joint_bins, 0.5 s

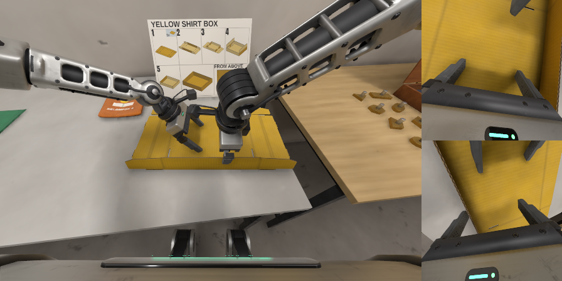R joints 122 14 -125 121 -93 56 13, 374 -43 69, 28 0 -96, 96 0 28, 110. L joints 104 32 -129 99 -45 30 -58, 442 42 18, 0 -59 -81, -100 1 0, 110. Torso joints 334. Base. Head 0 52. Camera 113 0 401, 62 0 -78, 0 -100 0

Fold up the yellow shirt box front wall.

121 124 121 119 112 125 132 255 128 128 128 128 128 128 128 255 128 128 128 128 128 128
